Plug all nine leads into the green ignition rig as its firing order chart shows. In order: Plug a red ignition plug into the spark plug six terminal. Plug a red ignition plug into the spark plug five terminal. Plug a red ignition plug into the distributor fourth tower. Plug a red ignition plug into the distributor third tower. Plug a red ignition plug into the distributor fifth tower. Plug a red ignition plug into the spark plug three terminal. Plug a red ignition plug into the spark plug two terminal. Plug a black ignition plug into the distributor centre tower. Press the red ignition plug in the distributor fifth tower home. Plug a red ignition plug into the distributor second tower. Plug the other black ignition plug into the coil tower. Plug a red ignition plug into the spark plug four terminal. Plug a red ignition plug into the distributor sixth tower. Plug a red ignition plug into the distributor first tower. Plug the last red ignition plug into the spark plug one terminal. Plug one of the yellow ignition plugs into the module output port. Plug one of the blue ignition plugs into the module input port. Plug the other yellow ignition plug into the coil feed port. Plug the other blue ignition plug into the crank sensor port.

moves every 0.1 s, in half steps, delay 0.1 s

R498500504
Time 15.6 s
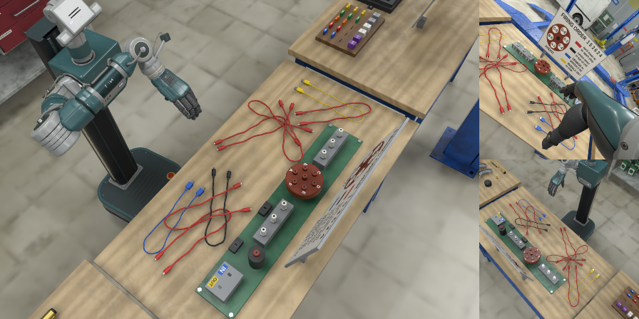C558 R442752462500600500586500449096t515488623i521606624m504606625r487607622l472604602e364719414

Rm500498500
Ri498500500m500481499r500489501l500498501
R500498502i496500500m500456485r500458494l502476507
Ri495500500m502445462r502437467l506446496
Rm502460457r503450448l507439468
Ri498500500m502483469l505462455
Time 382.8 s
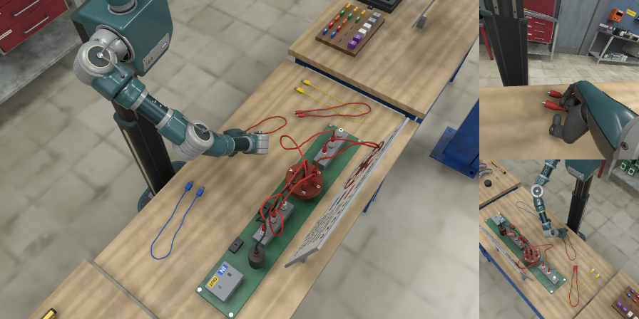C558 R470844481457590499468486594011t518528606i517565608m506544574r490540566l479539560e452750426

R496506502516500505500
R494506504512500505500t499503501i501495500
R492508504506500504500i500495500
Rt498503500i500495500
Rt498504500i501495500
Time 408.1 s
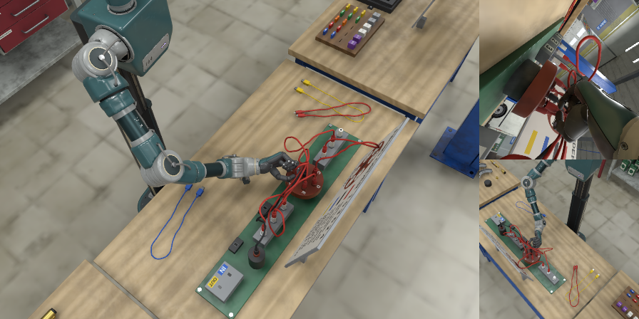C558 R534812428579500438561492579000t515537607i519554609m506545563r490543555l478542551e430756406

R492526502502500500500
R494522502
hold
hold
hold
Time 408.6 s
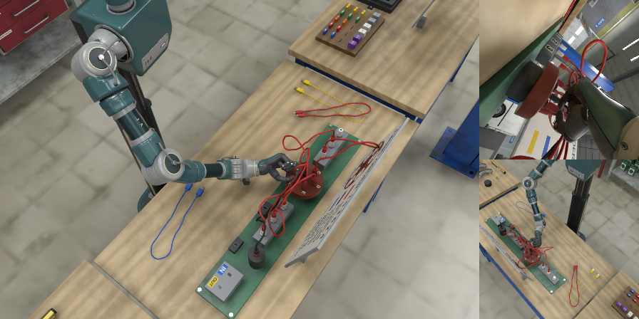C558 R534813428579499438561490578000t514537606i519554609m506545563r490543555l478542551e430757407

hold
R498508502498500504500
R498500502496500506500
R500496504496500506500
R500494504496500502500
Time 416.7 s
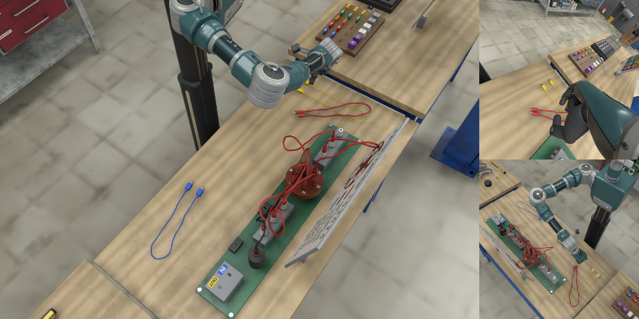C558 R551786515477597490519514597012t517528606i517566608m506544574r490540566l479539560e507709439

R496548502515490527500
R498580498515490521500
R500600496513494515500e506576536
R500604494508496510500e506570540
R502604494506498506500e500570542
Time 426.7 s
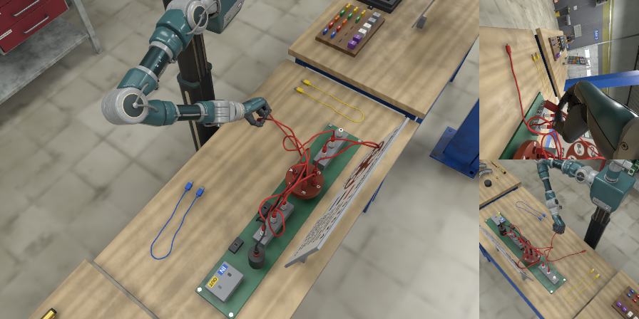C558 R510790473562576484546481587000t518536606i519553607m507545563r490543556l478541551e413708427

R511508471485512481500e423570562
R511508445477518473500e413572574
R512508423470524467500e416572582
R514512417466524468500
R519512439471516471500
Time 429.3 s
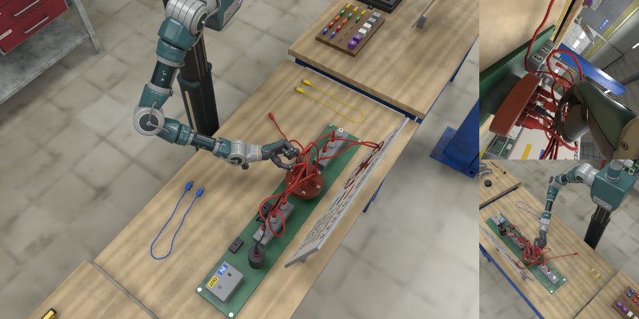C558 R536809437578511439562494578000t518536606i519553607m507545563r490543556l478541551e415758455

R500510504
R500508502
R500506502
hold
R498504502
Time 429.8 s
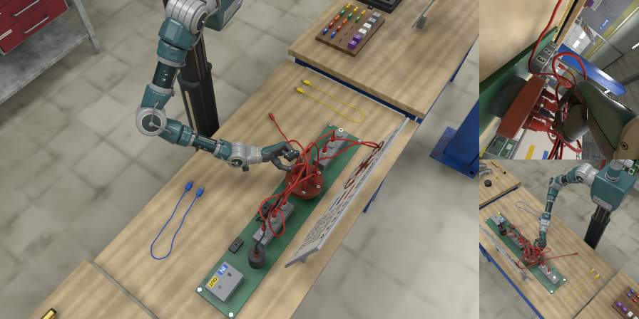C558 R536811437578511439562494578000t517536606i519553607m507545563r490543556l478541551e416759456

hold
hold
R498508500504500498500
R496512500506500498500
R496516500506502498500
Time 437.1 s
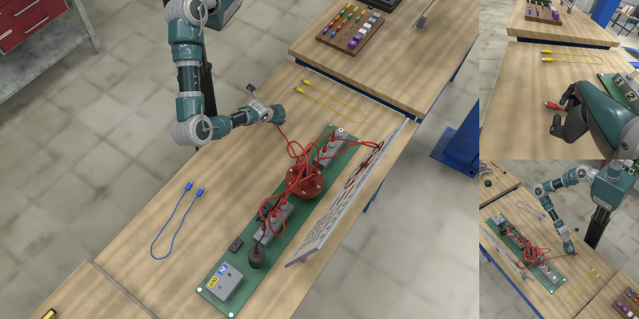C558 R517837512480591535593507536012t518528607i517566608m507543575r490540566l479539560e456749435

R512534505
R498526502
R494520502
R498512502
R500506504
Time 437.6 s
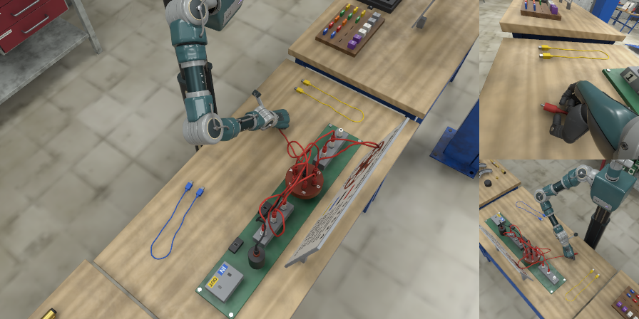C558 R519844513479591537593507535011t518528607i517566607m507543575r490540566l479539560e459752437

hold
hold
hold
Ri500502502
hold
hold
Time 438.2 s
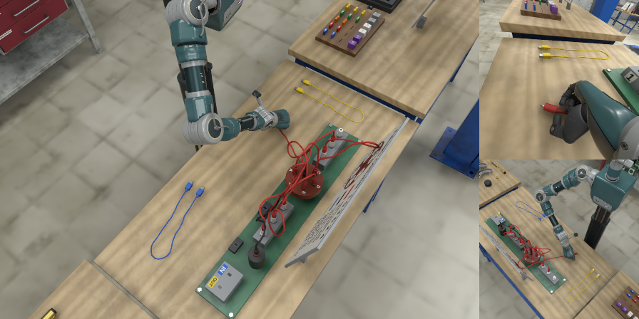C558 R519844513480591537593507535011t518528607i518565607m507543575r490540566l479539560e459752438

R498502502i499502502
hold
Rt500505500i500496501
hold
R498502500i501495500
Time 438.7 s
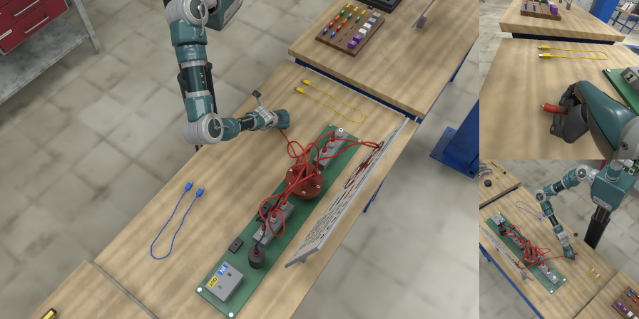C558 R520844513480591537593506535006t518532607i518562608m507543575r490540566l479539560e459752437

Rt500502500i501495500
Ri500495500
Rt500502500i500495501
Rt500503500i500495501
Ri500501500
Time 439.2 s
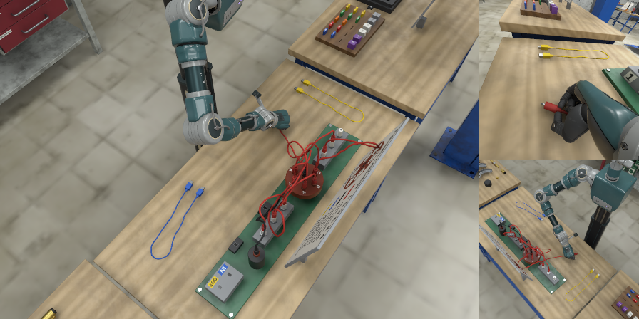C558 R519844512480591537593507535000t517534607i519556608m507543575r490540566l479539560e459752437

Rt501503498i501496498m500500499l500500499
Rt501511493i502489493m500500497r500500497l500500498
Rt502516490i503484490l501500497
Rt501511494i501489494m500500497r500500497
Rt501508496i499492496m500500497r500500497l501501497
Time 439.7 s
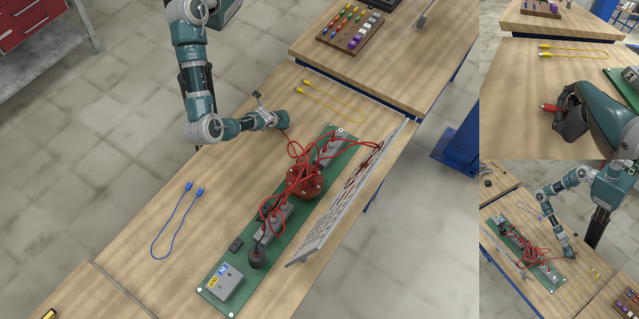C558 R519844512479591536593507535000t517536606i521554607m507543572r490540563l479539557e459752437

Rm500500497r500500497
Rm500500497r500500497l500500498
Rm500500497r500500497l500500498
hold
Rm500500497r500501498l500501498
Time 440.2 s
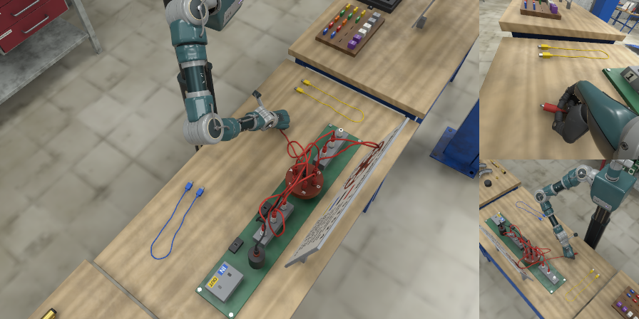C558 R519844512479591536593507535000t517536606i519554608m507543567r491540559l479540554e459752437

hold
hold
Rm500501498r499501499l500501499
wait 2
R498488504m500501499r500501499l500501499
R498474504
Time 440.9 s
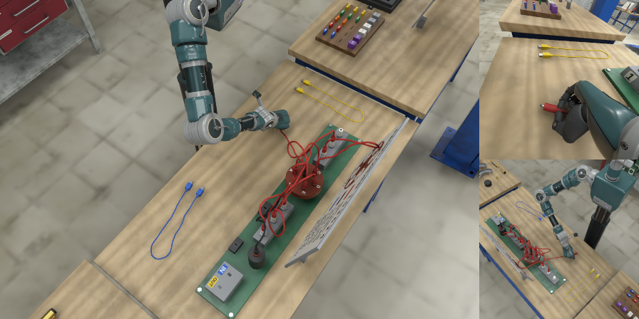C558 R519843513479591537593507535000t517536606i519554608m507545563r490542557l478542551e459752437

R500458504
R502440504500498498500
R508418504498498496500e491466474
R514402503496496496500
R522394503492494492500t502510495i502491495r500501499
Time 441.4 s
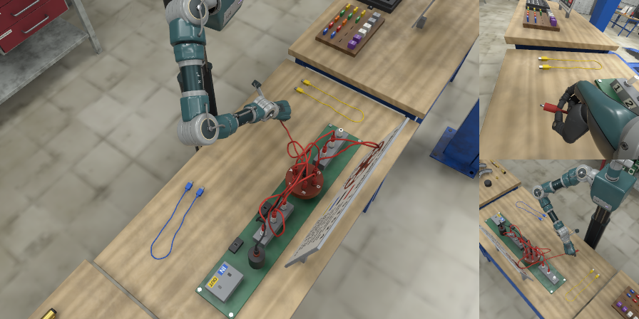C558 R521825513481592535593505537000t517536606i519554608m507545562r490542556l478542551e456745432

R528396501488494491500t502511494i502489494
R532400498481492487500t502513492i500488492
R536404498477490485500t502515491i499487491
R540416496475490483500t503517491i503485490
R544428494475490481500t503518489i503483488
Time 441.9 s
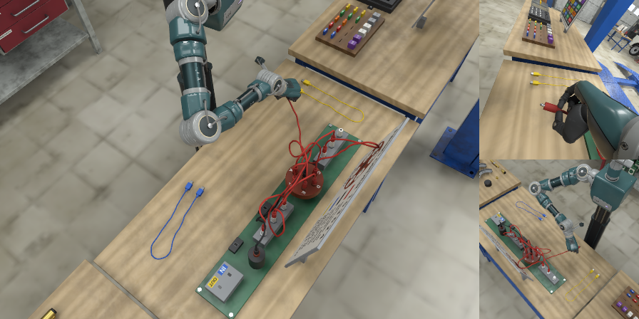C558 R530799510492598517590501543000t516536606i519554607m507545562r490543555l478542551e461738428

R544444492473488481500t503516490i503485490e544480496
R544458492471488481500t502512494i502489494e544484500
R544472490471490479500t502508496i501492496e536492504
R542482490471492477500e530498507
R541490488469492477500i502491495
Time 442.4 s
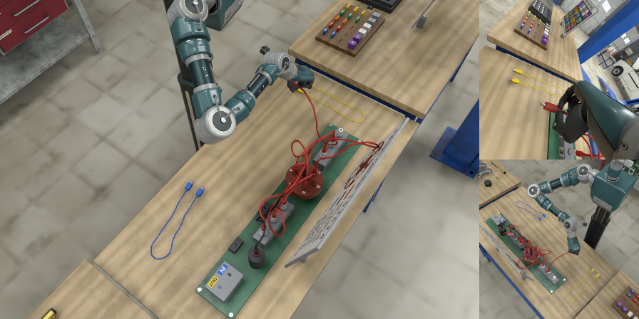C558 R542789506508599493586497551000t516536606i519554608m507545562r490543555l478542551e470735428

R539496488471490477500
R539498488471490477500
R539498488471492477500
R539500486471492477500
R539500486471492475500
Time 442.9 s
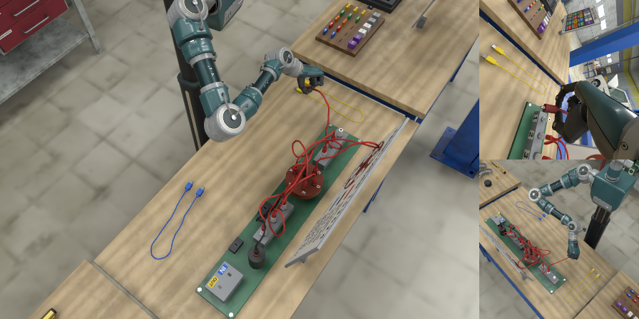C558 R554788501530590469580494559000t517536606i524553608m507545562r490543555l478542551e476737431

R537500486473492475500
R535500484473492475500
R535500482473492475500e506504506
R535500482473492475500
R535500482473490475500
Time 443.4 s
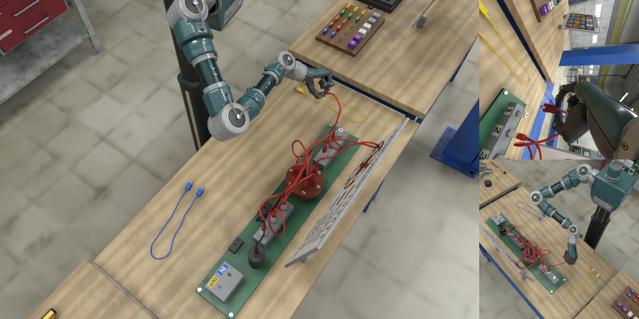C558 R566787495553568449574493567000t517536606i524553608m507545562r490543555l478542551e479740434

R535500482473492475500
R533500480473492475500
R533500480473492475500
R533504478473492473500e498508506
R531512477473492473500e498510506
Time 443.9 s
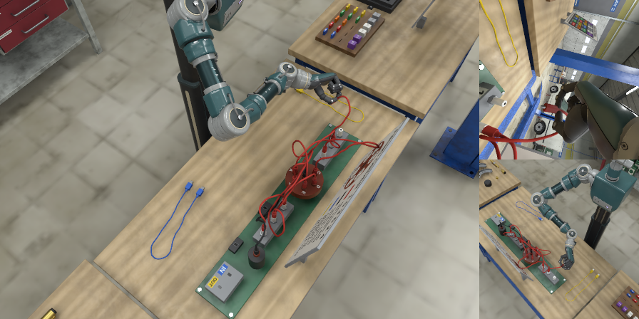C558 R576786488570539440567494574000t517536606i524553608m507545562r490543555l478542551e479743436

R531524475473492475500
R527538473475492477500
R517552477479494483500
R509562482483496489500
R502554490490498494500e505518518
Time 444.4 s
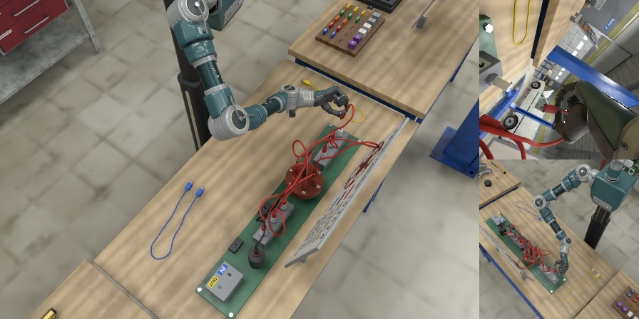C558 R583795482578515439562498578000t517536606i524553608m507545562r490543555l478542551e478748439

R498540496496498500500
R498524500t502510495
R498514500t502509496i497492495
R498506502
hold
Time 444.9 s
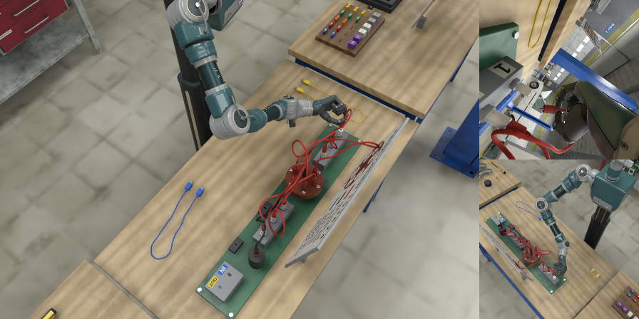C558 R583803480578512439561500579000t516536606i522554608m507545562r490543555l478542551e479751442

R500502502
R500500502
hold
hold
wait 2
R498504504508504496500
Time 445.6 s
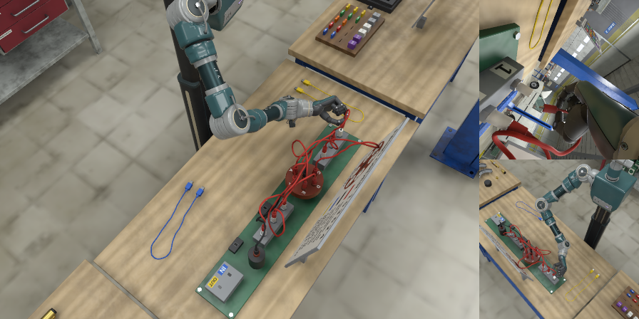C558 R583804480578512439561500579000t516536606i522554608m507545562r490543555l478542551e479751442

R498508504516508489500
R498510506519510487500
R500508506521510487500
R500508504521510487500
R498510504519510487500
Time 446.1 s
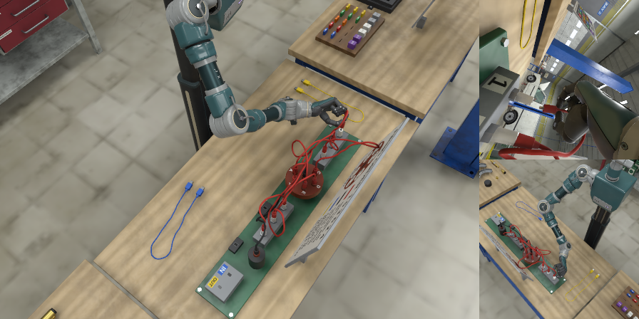C558 R583806481575515435566481572000t516536606i522554608m507545562r490543555l478542551e478756447

R500512504512506491500
R500514504
R500512502
R498510502
R498508502
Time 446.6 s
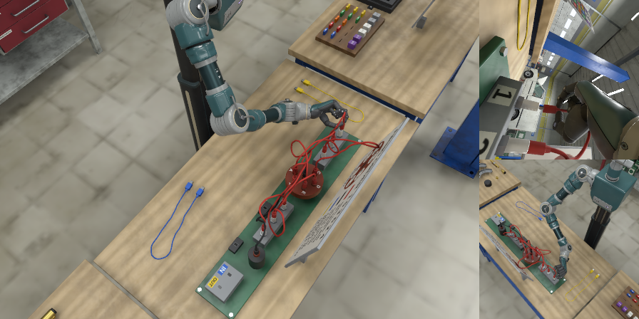C558 R583810481573516434568473568000t516536606i522554608m507545562r490543555l478542551e478759451

R498506502
Rt502510495i499490494
R500504502t503512494i500489493
Rt503514493i500487492
Rt504515492i503485490
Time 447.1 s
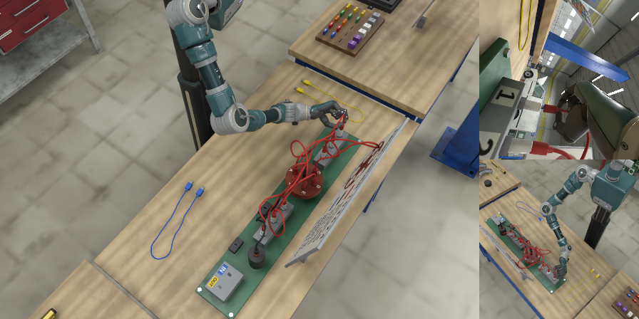C558 R583810481573516434568473568000t515536606i519554608m507545562r490543555l478542551e479760452

R498502500t505518490i504483488
R496506498502502498500t505519489i504482487
R492510498504500496500
R492514498504500496500
R494520498502500498500
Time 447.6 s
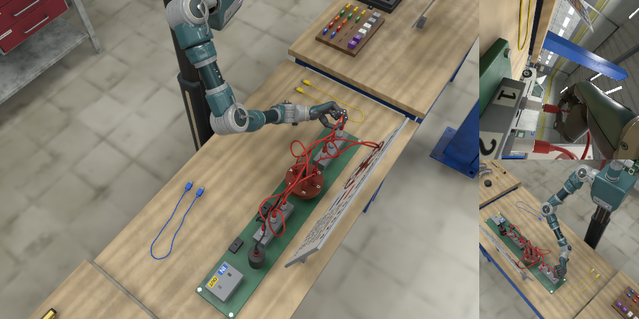C558 R582811480573516434567469567000t515537606i519554608m507545562r490543555l478542551e478760452

R494522500502500498500e506504508
R494524500502500500500
R496520500
R494516500500500502500
hold
